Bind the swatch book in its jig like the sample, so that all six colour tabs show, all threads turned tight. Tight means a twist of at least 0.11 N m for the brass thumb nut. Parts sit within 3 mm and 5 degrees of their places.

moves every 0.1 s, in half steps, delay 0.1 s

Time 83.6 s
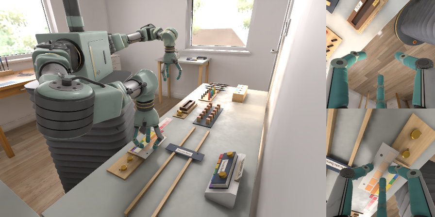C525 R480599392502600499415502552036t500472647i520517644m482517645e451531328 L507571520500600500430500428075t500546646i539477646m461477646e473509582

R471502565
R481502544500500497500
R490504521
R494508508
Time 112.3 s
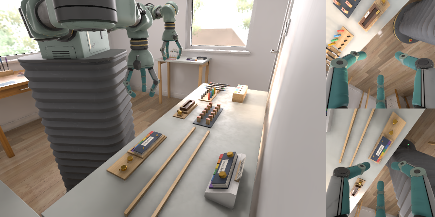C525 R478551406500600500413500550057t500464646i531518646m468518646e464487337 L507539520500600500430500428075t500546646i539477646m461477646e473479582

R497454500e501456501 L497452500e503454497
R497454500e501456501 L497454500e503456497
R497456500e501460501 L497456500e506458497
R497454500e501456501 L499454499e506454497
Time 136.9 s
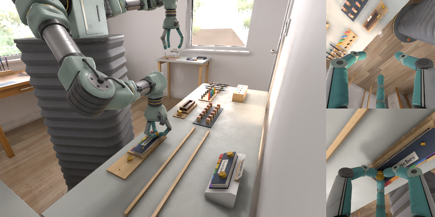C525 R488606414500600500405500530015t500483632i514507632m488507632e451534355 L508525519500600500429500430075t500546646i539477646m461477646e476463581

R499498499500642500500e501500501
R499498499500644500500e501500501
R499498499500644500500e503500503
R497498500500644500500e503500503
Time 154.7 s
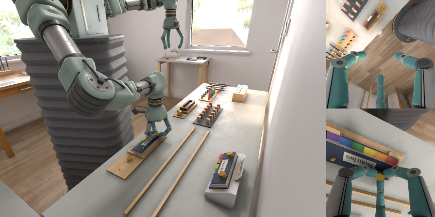C525 R488606414500600500563500578016t500483632i513508633m486507632e451535356 L508525519500600500429500430075t500546646i539477646m461477646e476463581

Rt500504497m505495495
R499496499500498500500t500501499i498499499m502498498
R499496499500496500500t500499500i501500500m499500500
R499494499500482500500t500498500i502501500m498501500
R499496499500462500500t500497500i503502500m497501500
R499496499500430500500t500497500i503502500
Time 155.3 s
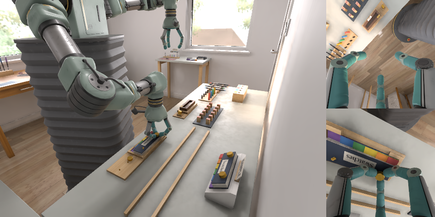C525 R488606414500600500560500580018t500482632i514508633m485509632e451535356 L508525519500600500429500430075t500546646i539477646m461477646e476463581

R499498499500400500500
R499496499501380499500t500499500i502501500m499501500
R499496499501372501500i502501500
R497496500501372501500e540454498
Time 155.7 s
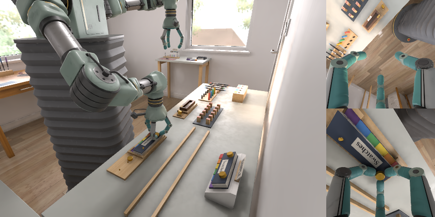C525 R488606414500600500513500599024t500479632i516510633m482509632e455530354 L508525519500600500429500430075t500546646i539477646m461477646e476463581

R499498499500372500500
R499498499501370499500
R499498499500370500500
R497496500501370501500
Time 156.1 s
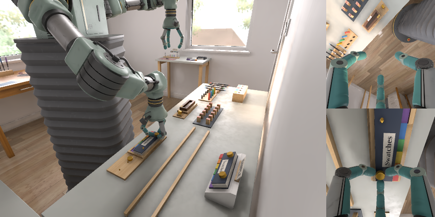C525 R488606414500600500441500581025t500479632i518510633m482510632e462522354 L508525519500600500429500430075t500546646i539477646m461477646e476463581

R499496501501374501500e541454510
R499496499500392500500
R499498499500418500500
R499498499500450500500
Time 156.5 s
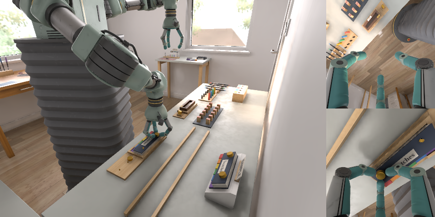C525 R488606414500600500402500520025t500479632i518510633m482510632e468515355 L508525519500600500429500430075t500546646i539477646m461477646e476463581

hold
hold
hold
hold
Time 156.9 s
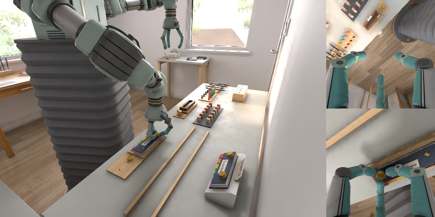C525 R488606414500600500400500498025t500479632i518510633m482510632e470513356 L508525519500600500429500430075t500546646i539477646m461477646e476463582

R496498499500502500500t500505501i496497500m504498501
R494498497500504500500
R494498497500512500500t500505500i495497500m504498500
R496500499501520499500t500502500i495498500m505497500
R496500499500536500500t500500499i499500499m501499499
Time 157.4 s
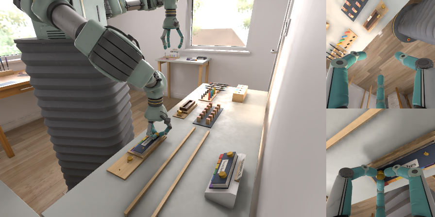C525 R488606414500600500400500500018t500483633i515508633m485508633e469513355 L508525519500600500429500430075t500546646i539477646m461477646e476463582

R496500499500552500500t500504497i494497496m506497496
R497500500500562500500t500508494i489494492m510494492
R497500500500566500500t500509494i488494491m511493492
R497500500500568500500t500508495i490495493m508494494
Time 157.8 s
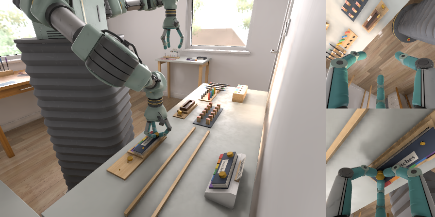C525 R488606414500600500404500526015t500483632i514507632m487508632e467516355 L508525519500600500429500430075t500546646i539477646m461477646e476463582

R497498497500568500500t500507496i491496494m507495495
R496498499499568499500
R496498499499568499500i490495493m508493494e486518500
R497498500500568500500i491496494m507492494
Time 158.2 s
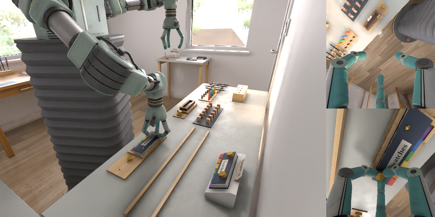C525 R488606414500600500422500562015t500484632i513506632m488509632e463520354 L508525519500600500429500430075t500546646i539477646m461477646e476463582

R497498500500566500500t500508495i490496493m508491493
R497498500500566500500t500509494i488496492m509490492
R497498500500568500500t500510494m510490492
R499498499500568500500
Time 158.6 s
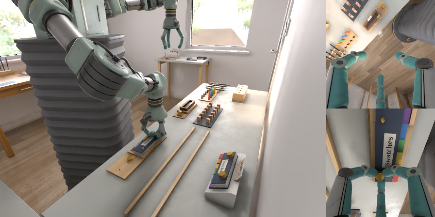C525 R488607414500600500452500588014t500484632i513505631m488509632e460524354 L509525519500600500429500430075t500546646i539477646m461477646e476463582

R496498499500566500500
R496498499500552500500
R496496499500538500500i487497492m509489492
R496498499500528500500
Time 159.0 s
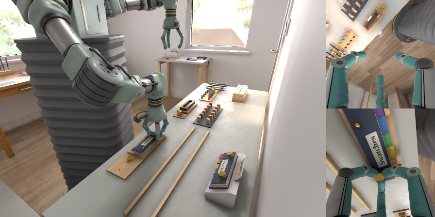C525 R488607414500600500488500599014t500484632i513505631m488509632e457528354 L508525519500600500429500430075t500546646i539477646m461477646e476463582

R496498499500524500500
R497498500499522499500m509487491
R497498500500522500500
R497496500500522500500
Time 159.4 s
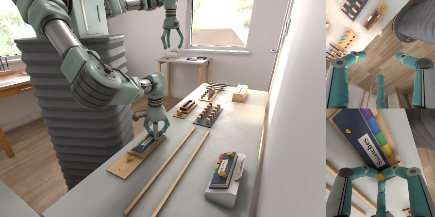C525 R488607414500600500503500600014t500484632i513505631m488509632e456529354 L509525519500600500429500430075t500546646i539477646m461477646e476463582

R497496497500522500500
R497498497500522500500m508487491
R496498499500522500500
R496498499500524500500
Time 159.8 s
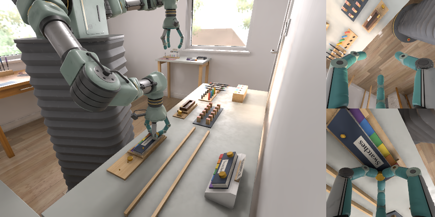C525 R488606414500600500516500599014t500484632i513505631m488509632e455530354 L509525519500600500429500430075t500546646i539477646m461477646e476463582

R496498499500522500500i487498493m508486491
R496498499500516500500
hold
hold
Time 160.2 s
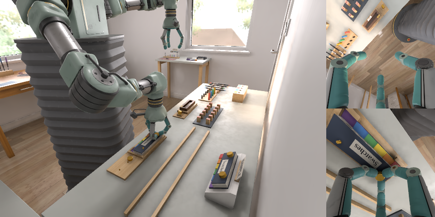C525 R488607414499600500528500596014t500484632i512505631m487509632e454532355 L509525519500600500429500430075t500546646i539477646m461477646e476463582

Ri489499493m509484491
hold
Rt500507495i492499495m509491493
R500496497t500503499i497500499m503496498
R500494497501490499500t500499500i501500500m500501500
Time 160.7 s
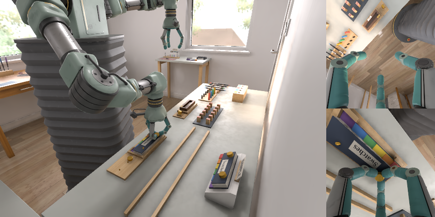C525 R487607414499600500530500595014t500484632i511505631m486509632e453532355 L509525519500600500429500430075t500546646i539477646m461477646e476463582

R500494497501456499500t500498500i502501500m498500500
R499496499501414499500t500496499i502502499m497501499e530466496
R499496499500384500500i502502499m497500499
R499496499500378500500t500498500
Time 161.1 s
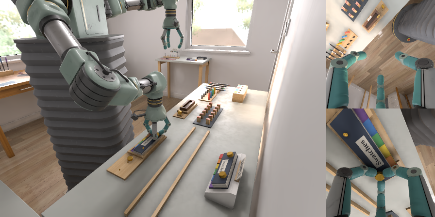C525 R488606414500600500500500600020t500481632i514506631m484511632e455530354 L508525519500600500429500430075t500546646i539477646m461477646e476463581

R499496499500412500500i503502500m499500500
Ri503502501m500500501
Ri502502501
hold
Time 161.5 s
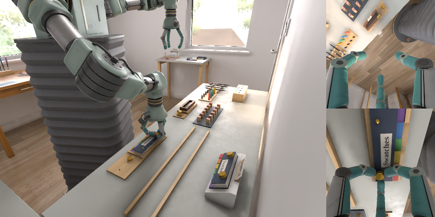C525 R488606414500600500454500589024t500480632i517508631m483511632e460524354 L509525519500600500429500430075t500546646i539477646m461477646e476463581

Ri501501501m500499500
Ri501501501
hold
R500498500
hold
R500498500
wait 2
Rt500505500i495498500m504498500
hold
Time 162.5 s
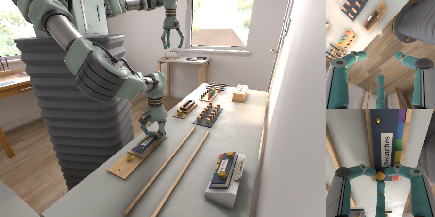C525 R488606414500600500454500589025t500480632i518510633m482510633e460524354 L508525519500600500429500430075t500546646i539477646m461477646e476463581

Rm504498500
Rt500498500i495497500m504497500
Rt500501499i497498498m502498498
Rt500505497i492495494m507496495
Rt500510494i488493490m512494490
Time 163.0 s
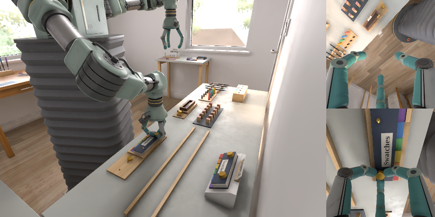C525 R488606414500600500454500589017t500482632i513508633m486508633e460524354 L508525519500600500429500430075t500546646i539477646m461477646e476463581

Rt500511493i487492489m514493490
R500498500500508500500t500510494m513493491
R500498500500522500500
R501498501500536500500m512493491
R500498500500544500500
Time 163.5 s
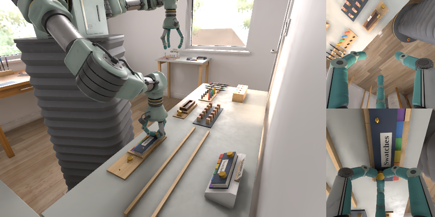C525 R488606414500600500458500591015t500484632i513507632m487508632e460524354 L508525519500600500429500430075t500546646i539477646m461477646e476463581

R500498500500546500500
R500498500500544500500
R497500500500542500500
R497500500499542499500i485496490m510490491
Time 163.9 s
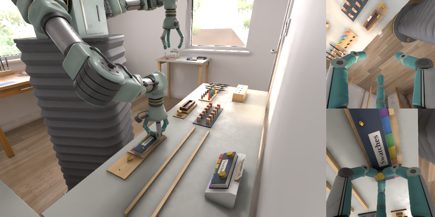C525 R488606414500600500479500598015t500484632i514505632m488509632e458527354 L508525519500600500429500430075t500546646i539477646m461477646e476463581

R497500500499534499500
R497500500500522500500m508488492
hold
Ri484499491m508486492
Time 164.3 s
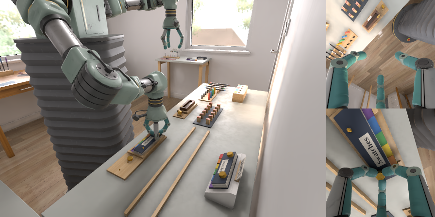C525 R488606414500600500503500600015t500484632i515504632m489511631e456529355 L508525519500600500429500430075t500546646i539477646m461477646e476463581

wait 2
Rt500505497i492499496m505494496
Rt500499500i500499500m501500500
Rt500498500i501501500m499501500
Rt500497500i502502500m497501500
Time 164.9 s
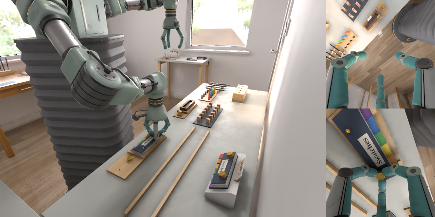C525 R488606414500600500504500600016t500483632i515503632m489511632e456529354 L508525519500600500429500430075t500546646i539477646m461477646e476463581

Rt500497500i503503500m496502500
Rt500493500i507506500m491503500
Ri505506500m492502500
Rt500496500i503506500m493500500
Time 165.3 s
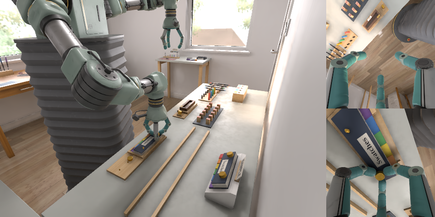C525 R488607414500600500504500600024t500479632i519506632m485513632e456529355 L508525519500600500429500430075t500546646i539477646m461477646e476463581

Rm497499501
Rm498499501
R499496499
hold
R499492499
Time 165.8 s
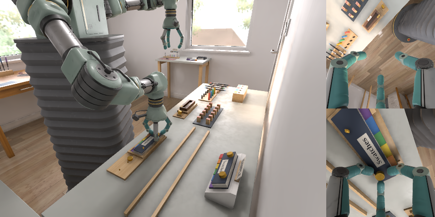C525 R488607414500600500504500600034t500475632i522512632m479513632e456529355 L508525519500600500429500430075t500546646i539477646m461477646e476463581

R499488499
R499482499
R499476499
R497474497500494500500
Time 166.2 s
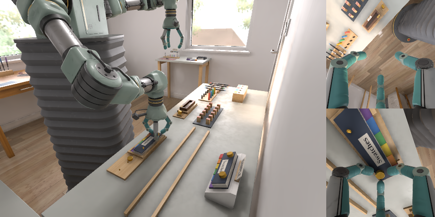C525 R488605414500600500504500600034t500475632i522512632m478513633e456529354 L508525519500600500429500430075t500546646i539477646m461477646e476463581

R494474494501482499500
R486480486500454500500e513468482
R480486474500418500500
R473492464500388500500
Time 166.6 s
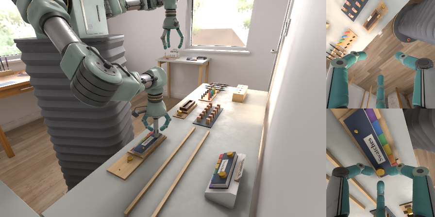C525 R488601414500600500494500600034t500475632i522512632m478513633e457526352 L508525519500600500429500430075t500546646i539477646m461477646e476463581

R469496460500372500500
R466498457500364500500
R466498457500362500500
R468498456500362500500e507442470
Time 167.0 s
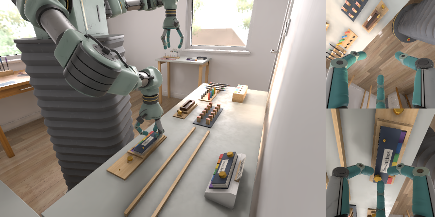C525 R483601407500600500431500572034t500475632i522512632m478513633e458517346 L508525519500600500429500430075t500546646i539477646m461477646e476463581

R468498456501362501500e509442475
R466498457501362501500e509442477
R466498457500360500500e506448480
R466498457500360500500e509446483
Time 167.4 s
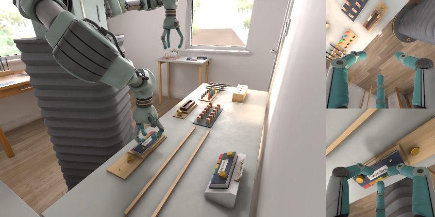C525 R478601400500600500400500498034t500475632i522512632m478513633e459507341 L508525519500600500429500430075t500546646i539477646m461477646e476463581

R466498457500360500500
R468498456500362500500e492464480
R468498459500362500500e471484470
R468498459500362500500e458496466
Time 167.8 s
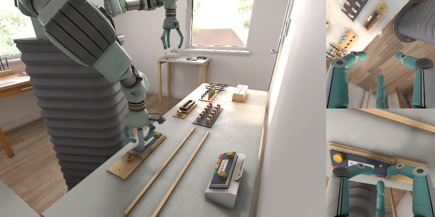C525 R472601393500600500434500425034t500475632i522512632m478513633e460499338 L508525519500600500429500430075t500546646i539477646m461477646e476463581

R466500457500362500500e456498467
R466500457500362500500e456498470
R468502459500364500500e449504468
R472502466500384500500e455506474
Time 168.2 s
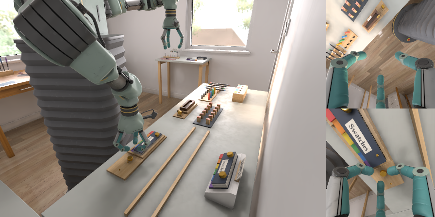C525 R467601385501600500509500400034t500475632i522512632m478513633e452498332 L508525519500600500429500430075t500546646i539477646m461477646e476463581

R479504476500416500500e470500481
R489502486500450500500e490496493
R493500493499476501500e500498500
Re504498501
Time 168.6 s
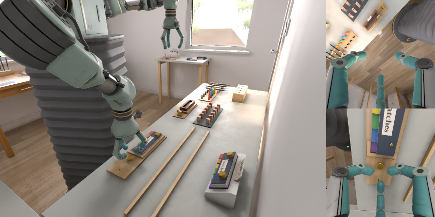C525 R463602381500600500561500421034t500475632i522512632m478513633e446499329 L508524519500600500429500430075t500546646i539477646m461477646e476463581

hold
R499498501500500500500
hold
hold
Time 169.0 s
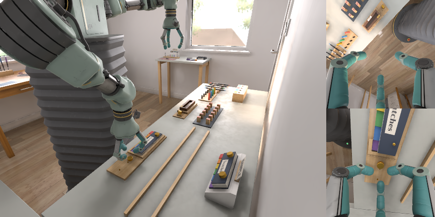C525 R463602380500600500564500423034t500475632i522512632m478513633e446498329 L508525519500600500429500430075t500546646i539477646m461477646e476463581

hold
R499508501500494500500t500502500i498500500m502499499
R499518501500490500500t500504499i495498498m505497498e499518504
R496528501500488500500t500501500i499500500m502499500e494528506
R496532501501490499500m499500501
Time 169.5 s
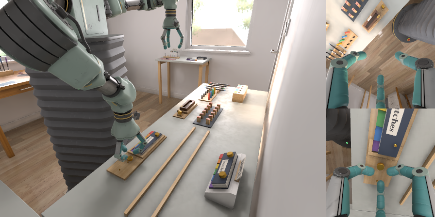C525 R463604380500600500567500426029t500477632i519511631m481511632e446499329 L508525519500600500429500430075t500546646i539477646m461477646e476463581

R497530500
R499524501
R499518501i501500501
R497512500
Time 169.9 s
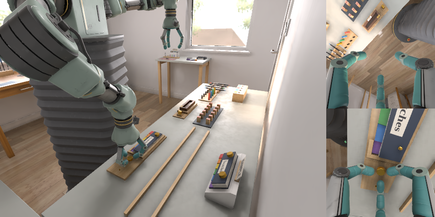C525 R463609380500600501569500428031t500476632i520512632m479512633e445504330 L508524519500600500429500430075t500546646i539477646m461477646e476463581

hold
hold
hold
Rt500504501i496498500m504498500
Rt500505501i495498500m505498500
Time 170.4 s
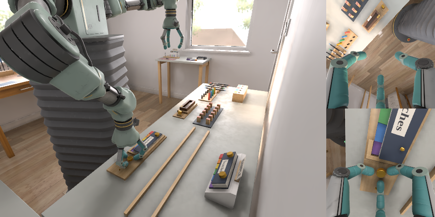C525 R463610380500600501569500428032t500476632i521512633m479512633e445505331 L508525519500600500429500430075t500546646i539477646m461477646e476463581

Rt500505500i495498500m505498500
Rt500504500i495497500m505497500
Rt500504500i495497500m504497500
Rt500498500i500499500m504497500
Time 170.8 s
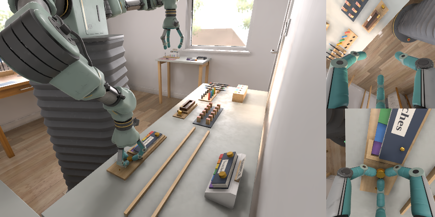C525 R463610380500600501569500428021t500481633i516510633m485509633e445505331 L508525519500600500429500430075t500546646i539477646m461477646e476463581

Ri501500499m505497499
Rt500498499m505497500
Rt500503498i497497498m502499498
Rt500506498i493496497m504498496
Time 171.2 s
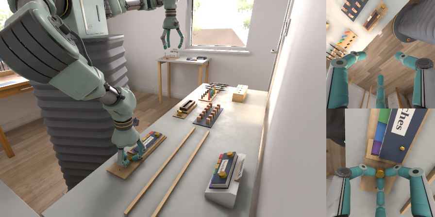C525 R463610380500600500569500428019t500479633i516510633m488507634e445505330 L508525519500600500429500430075t500546646i539477646m461477646e476463581

Rt500507497i491495495m507496494
Rt500504498i494496497m505497496
R499496501
R499490501t500504498
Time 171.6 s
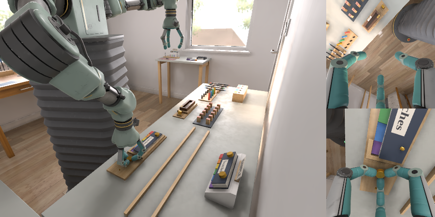C525 R463610380500600501569500428017t500482632i514509633m487507633e445505331 L508525519500600500429500430075t500546646i539477646m461477646e476463581

R499482501m506497496
R499468501i494495496
R499458501m503499498
R500452503499490501500i495495496m502499499
